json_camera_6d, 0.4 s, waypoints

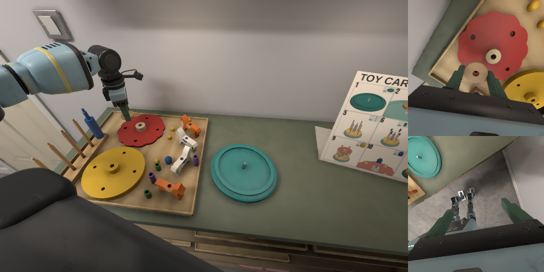R 303 82 91, 0 70 72, 92 28 -27, 110. L -303 -89 651, -1 69 72, 39 67 -64, 51. Base. Head 23 46. Camera 486, 0 -70 -72
{"right": {"position": [0.303, 0.082, 0.091], "rotation": [0.390, -0.661, 0.641, 0.921, 0.280, -0.271], "gripper": 0.110}, "left": {"position": [-0.303, -0.089, 0.651], "rotation": [0.921, -0.276, 0.275, 0.390, 0.666, -0.636], "gripper": 0.051}, "base": [0.000, 0.000, 0.000], "head": [0.400, 0.801]}

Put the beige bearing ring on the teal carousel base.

{"right": {"position": [0.303, 0.082, 0.091], "rotation": [0.390, -0.661, 0.641, 0.921, 0.280, -0.271], "gripper": 0.110}, "left": {"position": [-0.171, -0.057, 0.592], "rotation": [0.921, -0.277, 0.273, 0.389, 0.661, -0.641], "gripper": 0.040}, "base": [0.000, 0.000, 0.000], "head": [0.399, 0.801]}
